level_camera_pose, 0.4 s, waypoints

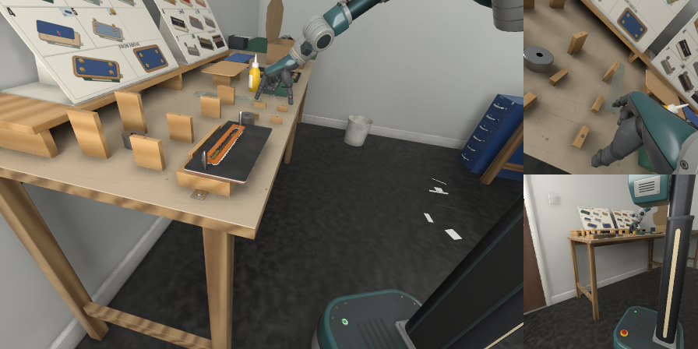R 60 251 799, 1 100 2, -97 1 24, 69, tips 16 -11 123, 15 104 124, 6 43 74, -10 40 66, -21 39 60. Base. Camera 1075, 5 57 82, 100 -8 0
R515563450501600502403501524069t500500500i500500500m500500500r500500500l500500500 B500500500

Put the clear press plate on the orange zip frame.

R515564450501600502403501525069
